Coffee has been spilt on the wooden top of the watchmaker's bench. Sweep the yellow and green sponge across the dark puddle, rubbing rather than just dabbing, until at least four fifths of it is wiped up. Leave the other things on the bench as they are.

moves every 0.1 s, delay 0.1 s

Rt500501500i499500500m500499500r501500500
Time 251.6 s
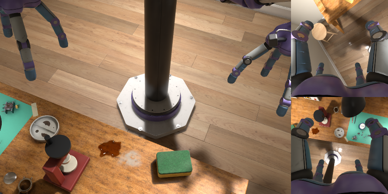C555 R423628372492595470448521583196t500390679i609500679m500609679r391500679 L584660367479590461404488524195t500610679i610500679m500390679r390500679

R504500497499500497500t500512500i488500500m500488500r512500500
R511500493498499493500
R514501490497498490500t500510499i490500499m500490499r510500499
R516501488497498489500t500500501i496500501m500496501r504500501
R517500486497498488500t500496500i498500500m500498500r502500500
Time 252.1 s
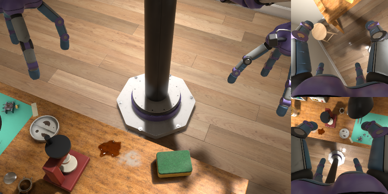C555 R429628368505594467450531581174t500403679i596500679m500596679r404500679 L584660367479590461404488524195t500610679i610500679m500390679r390500679

R519500482497498486500t500499500
R522500478496498483500t500503499
R523501476496498482500t500509501i489500501m500489501r511500501
R522501476496497482500t500521502i470500501m500470501r530500501
R521502475496497481500t500500499i502500499m500502499r498500499
